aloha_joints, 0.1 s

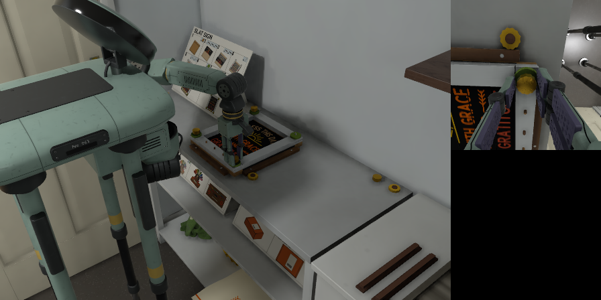R joints -73 110 59 141 54 92 14, 477 -30 66, 0 0 -100, -100 -3 0, 31. Torso joints 570. Base. Camera -187 -972 848, 46 70 -55, 81 -58 -5
[-1.274, 1.922, 1.035, 2.461, 0.938, 1.602, 0.244, 0.25, 0.570, 0.000, 0.000, 0.000]

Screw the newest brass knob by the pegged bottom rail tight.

[-1.282, 1.934, 1.035, 2.461, 0.933, 1.591, -0.270, 0.26, 0.569, 0.000, 0.000, 0.000]
